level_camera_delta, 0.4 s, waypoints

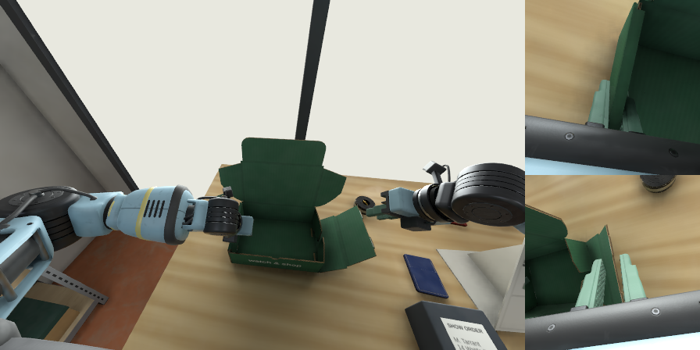R 293 370 276, -20 86 47, 96 28 -10, 20. L -78 504 315, 4 90 43, 99 0 -10, 9. Base. Head 6 41. Camera 534, 0 65 76, 100 0 0

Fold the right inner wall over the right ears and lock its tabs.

R511559499500500503514 L500502501501499501491 B500500500
